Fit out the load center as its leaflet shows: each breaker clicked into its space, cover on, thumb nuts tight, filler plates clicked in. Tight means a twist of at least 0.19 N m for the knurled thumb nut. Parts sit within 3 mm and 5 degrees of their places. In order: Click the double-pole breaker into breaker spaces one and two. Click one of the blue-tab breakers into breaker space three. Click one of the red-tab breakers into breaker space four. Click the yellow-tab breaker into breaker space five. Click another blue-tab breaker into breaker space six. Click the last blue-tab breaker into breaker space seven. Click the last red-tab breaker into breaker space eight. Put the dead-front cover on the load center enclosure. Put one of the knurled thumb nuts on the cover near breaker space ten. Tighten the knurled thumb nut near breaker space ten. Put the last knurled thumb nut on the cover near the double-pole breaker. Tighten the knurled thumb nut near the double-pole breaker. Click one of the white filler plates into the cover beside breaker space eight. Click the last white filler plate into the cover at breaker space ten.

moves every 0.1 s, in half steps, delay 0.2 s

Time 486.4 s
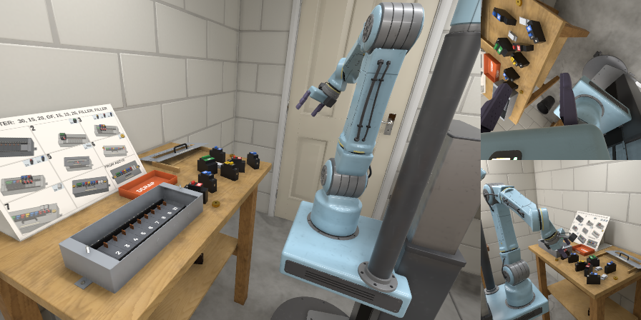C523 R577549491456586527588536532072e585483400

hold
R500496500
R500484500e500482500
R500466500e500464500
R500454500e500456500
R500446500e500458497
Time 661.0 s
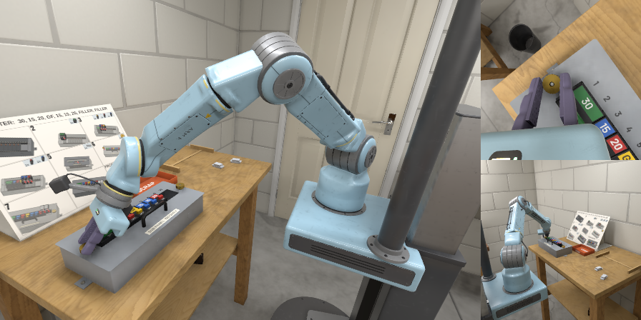C523 R428594345453579460436500577025e519507364

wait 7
R500500500500500500515
R498500501500502500504
R497500502
hold
hold
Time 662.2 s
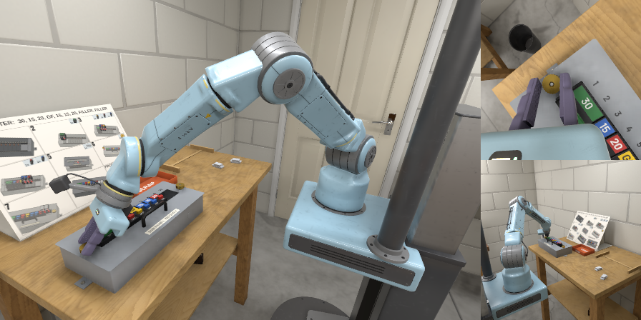C523 R428594346452579461436500577029e519507364

R501496502
R501488502
R498476504503500500500
R499466508505496504513
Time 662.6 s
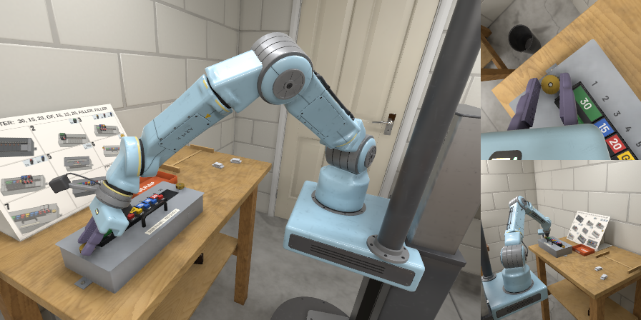C523 R427593346452579461436500577029e520506364

R498460521511488509500
R498458538519482516500
R496462552528474522500
R496464562536468526500
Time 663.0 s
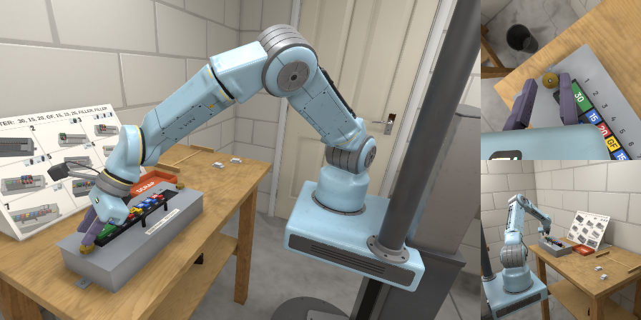C523 R427585349451579463432492573042e522501367

R496466570540466528500
R497468571542464527500
R495468571543466525500e510472530
R494466574544466527500e510472530
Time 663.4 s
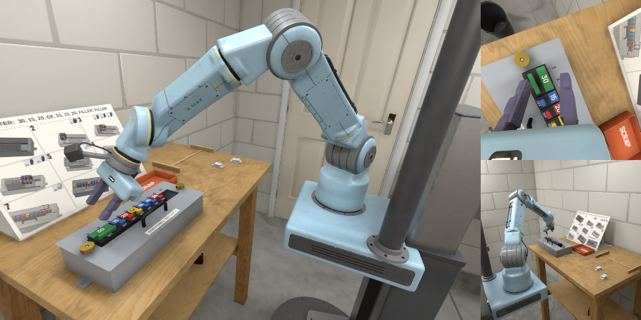C523 R426578363443577471422461549042e524494374

R495468571545466524500e509472533
R496468572545466521500e510474537
R496468572547466520500
R498468571549468519500
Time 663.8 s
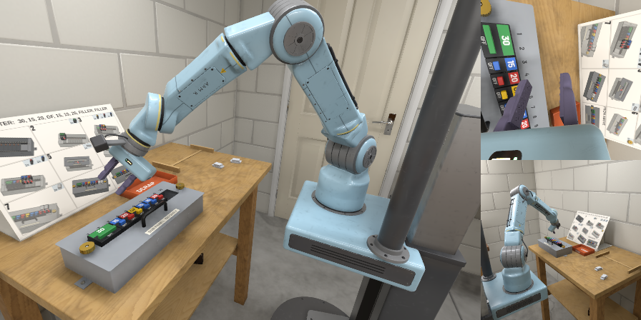C523 R425571379435573480424436511042e526488382

R503472575549468516500
R511478579549468513500
R519486583550466508500
R525492586551466502500
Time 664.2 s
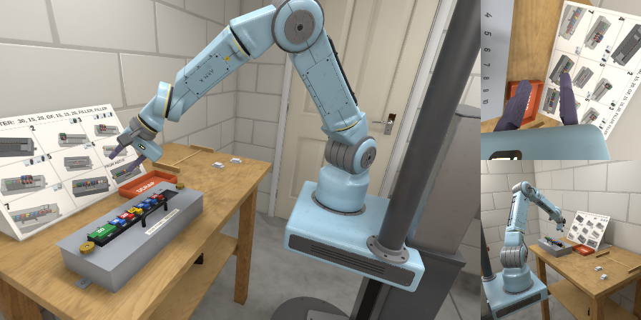C523 R425564395429570489436430469042e529482390

R529494590552466499500e510484525
R531496594550466498500
R532496591552466497500
R533498592551466495500
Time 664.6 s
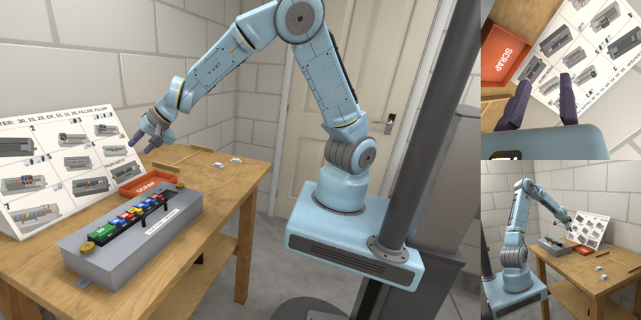C523 R430562414429571498450448431042e531479396

R532500588550466493500
R534502587550466491500
R539510583547466483500
R544520577542468477500e494502509
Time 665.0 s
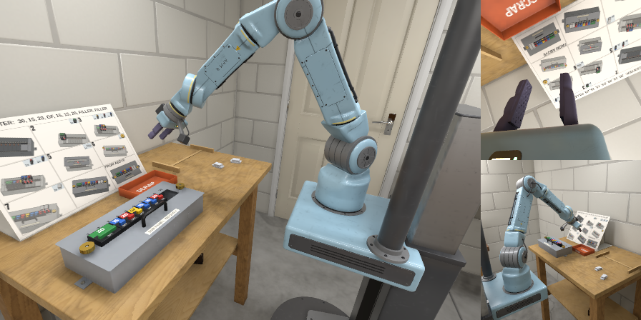C523 R437562433431572507470481406042e533476403

R550530568539470469500
R552540558536470461500
R557544558534470458500
R557544558531470458500
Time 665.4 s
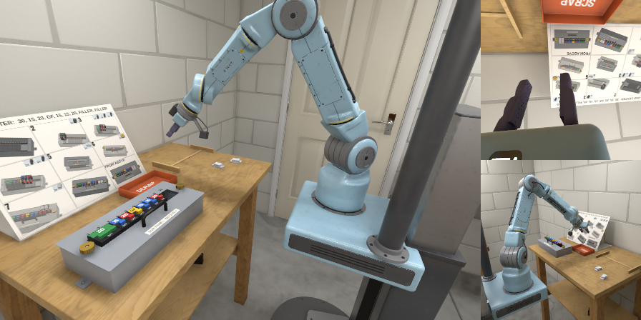C523 R447567449443581516494515401042e530478404

R557544558527470456500
R558544559526468454500e460532492
R558542559523466453500e460534497
R557540558521466455500
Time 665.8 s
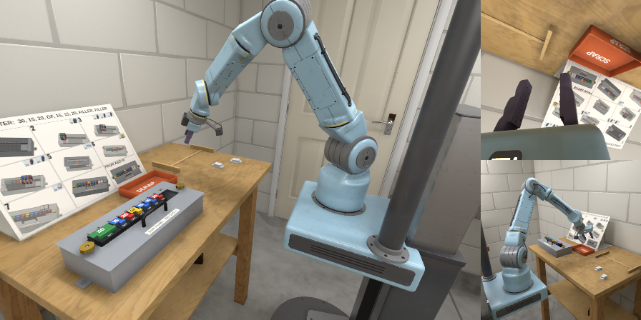C523 R459576462467591525525534409042e523483402

R557542558519466454500
R556544556515466452500
R557548558512466449500
R556550556511468450500
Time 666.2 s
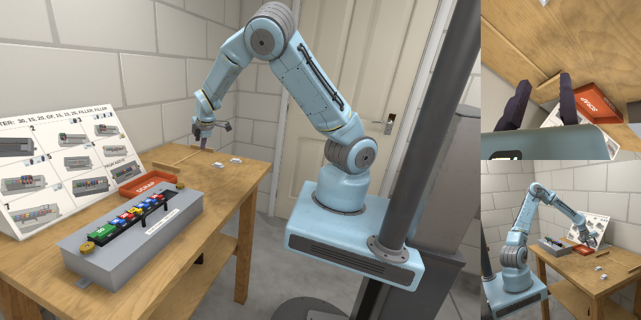C523 R472585475492594534558532425042e515491404

R553550553509470454500e452556515
R549546546505474459500e456554515
R535534534502480469500
R522524523502486479500
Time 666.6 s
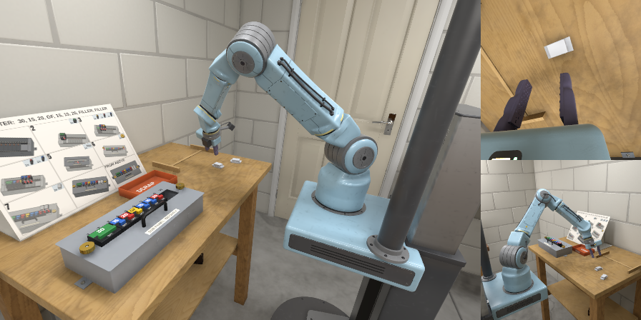C523 R483596486516590541582511444042e505502408

R511512512500494490500
hold
hold
hold
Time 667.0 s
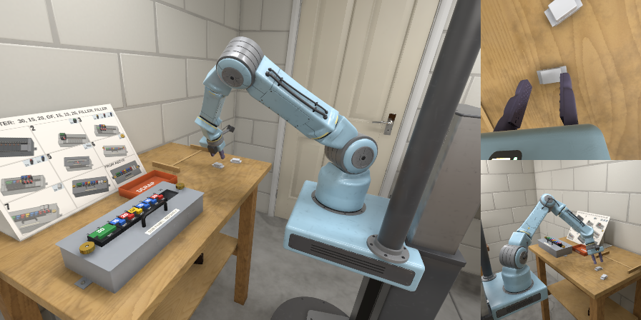C523 R488601491524587543587500451042e502506410

hold
R500504500
R500512500
R498522501502502499500
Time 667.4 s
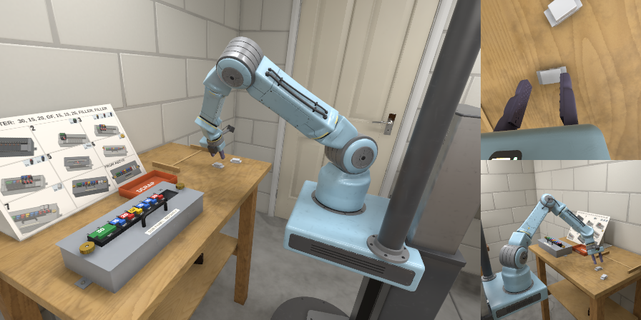C523 R488601491524587543587500451042e502506410

R497530502
R497532500
R500528500
R500520500
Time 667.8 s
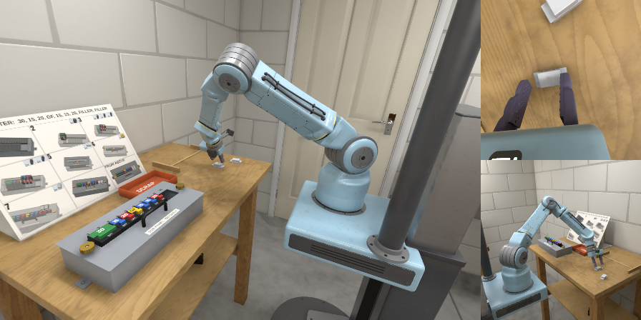C523 R487606491525586544587500450042e499510411

R498512501500500500460
R498504501500502500460
R497502502500500500460
hold
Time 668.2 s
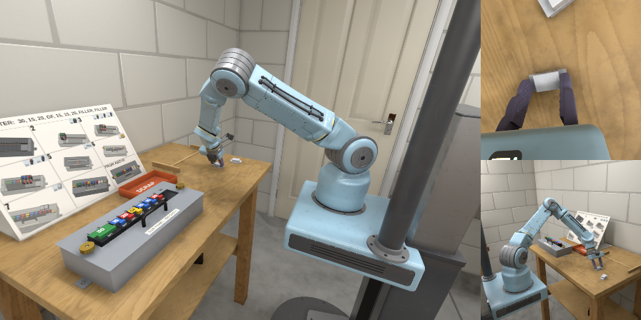C523 R487609491526586543586500450034e498512411

hold
hold
hold
hold
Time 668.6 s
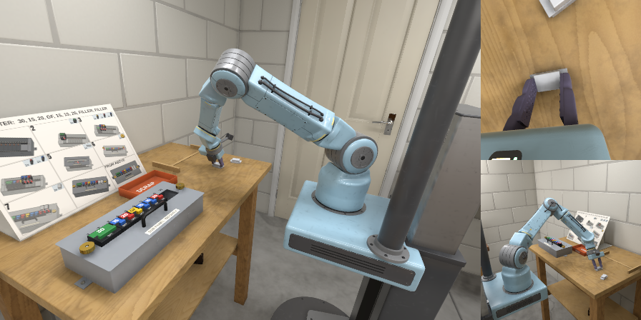C523 R487609491525586544587500450033e498512411

R499492498
R500482500
R500464500
R500450500e519472489
R499436498e524466485
R499430496e527462486
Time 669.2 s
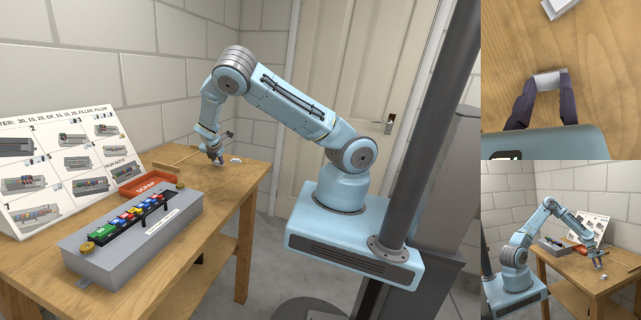C523 R487604491525586544587500450033e501508410

R494432485e528462477
R489442468500500500500e527468466
R480456443e525478450
R474470420500498500500e524486438
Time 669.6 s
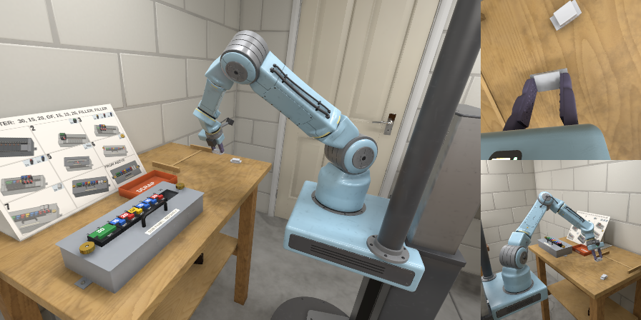C523 R486590489525587543587500450033e507500405

R469484404500496500500e521496430
R465494392500496500500e520502426
R462498387499496498500e519508427
R460500388499496498500
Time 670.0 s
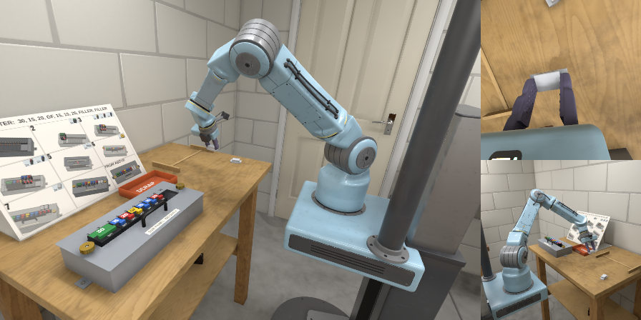C523 R480584471524587544588501452033e512498390

R462502387500496500500
R463502388
R463500386500496500500e518520440
R462500387e516524441
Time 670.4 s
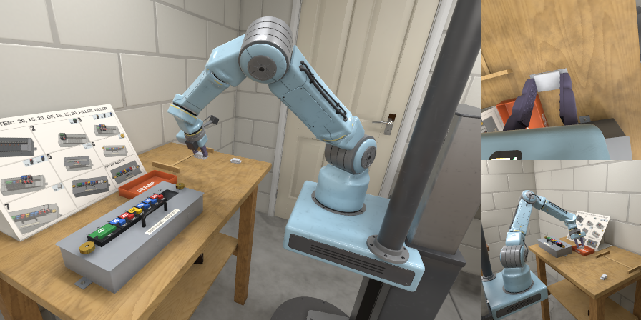C523 R472584446522587545589501455033e517500377

R461502385500496500500e514524448
R461502390499496498500e511524457
R465506394499496498500
R469510404500496500500
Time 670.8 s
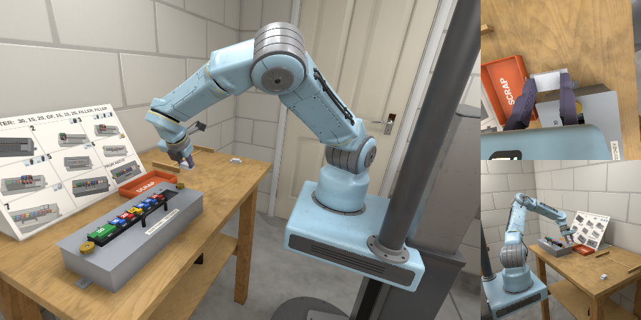C523 R464584421521586546590501457033e520505365

R473514423
R480518438500498500500
R487516465e495524484
R493512480
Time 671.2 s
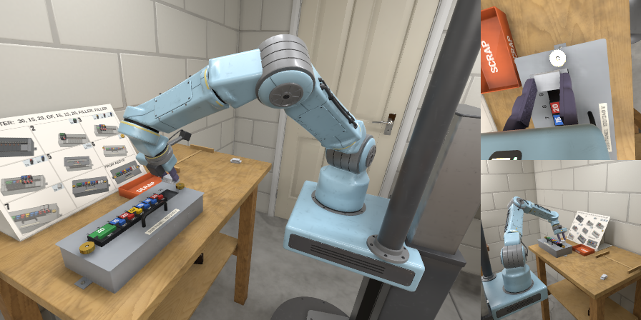C523 R458586402520586546591500459033e520511360

R497504490
hold
R500500500
hold
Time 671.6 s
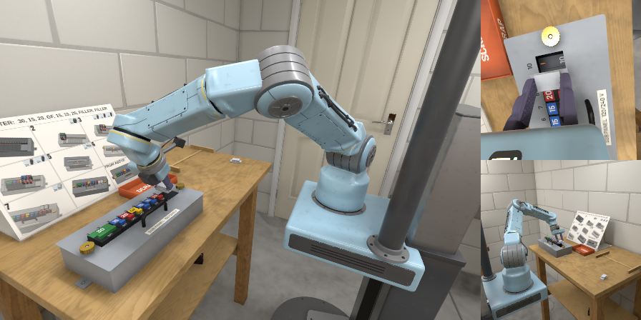C523 R456588398520586546592500460033e520513358

hold
R498504501
R498508501
R498514501
R500516500
R500518500
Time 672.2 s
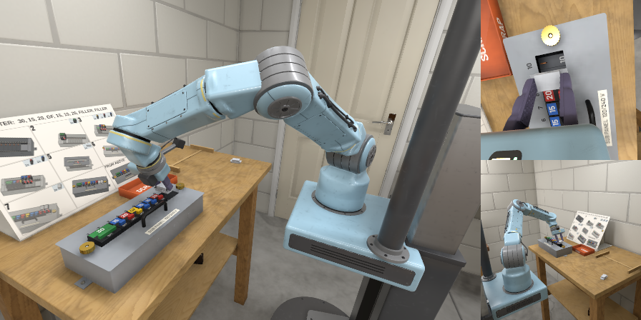C523 R456589398520586546592500460033e519514358

R500520500498500501500
R499518498
R499516498
R500514500
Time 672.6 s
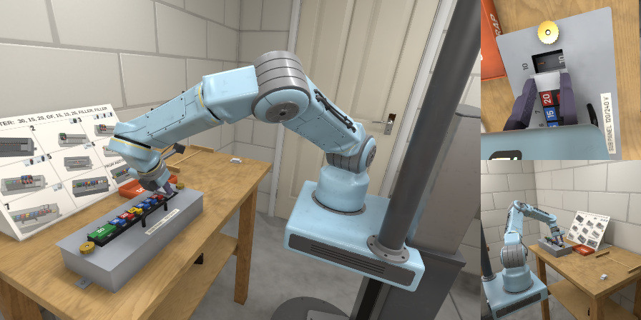C523 R456593398520587546592500460033e519516358

R498512501
R498512501
R498514501
R498512501
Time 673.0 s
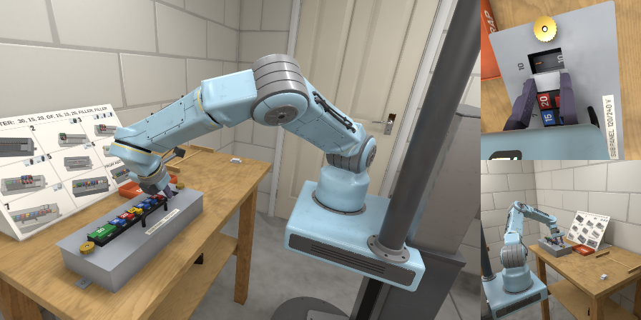C523 R456595398520587546591500460033e518516358

R498510501
R498508501
R498506501
hold
R498504501
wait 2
R498504501500498500514
R500502500500498500506
hold
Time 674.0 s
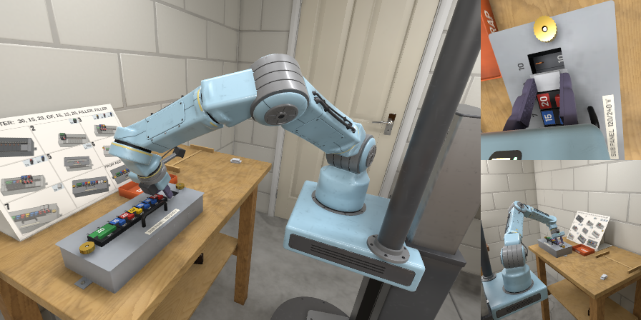C523 R456595398520587546592500460033e518516358

R500500500
R500494500
R501486502
R502470506498500504500
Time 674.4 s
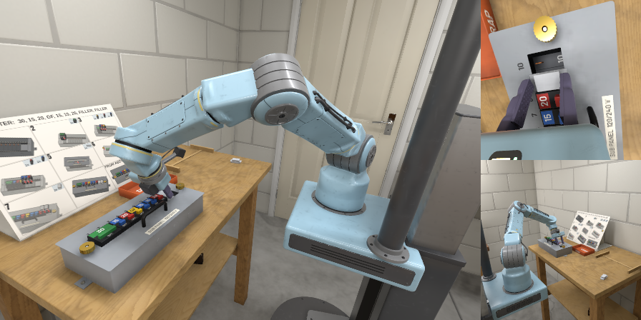C523 R456595398520587546592500460039e519516358

R502458513496498508503e519466506
R505448531491494519500e534442512
R510446547486490528500e545422524
R513446565481488539500e554408537
